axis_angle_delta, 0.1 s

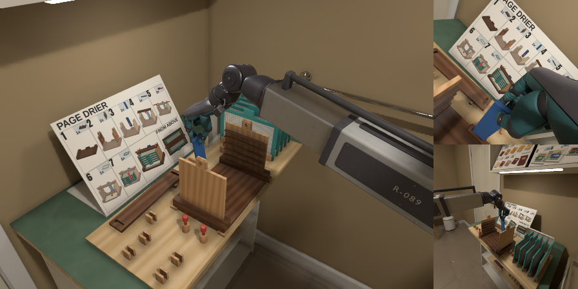R 774 8 197, 0 1 -100, 95 30 0, 4, tips 15 39 121, 23 59 122, 6 56 123, -8 28 65, -17 32 56. Base. Camera 240 524 695, 54 -61 -57, -74 -67 2

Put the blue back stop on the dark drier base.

position: -0.1 -0.1 -0.1; rotation: 0.72 -0.43 0.54 1.9; gripper: 0.0; thumb: 0.1 1.0 -0.4; index: -0.1 -0.4 -0.1; middle: 0.0 -0.7 -0.3; ring: 0.0 0.0 -0.2; little: 0.1 0.0 0.1
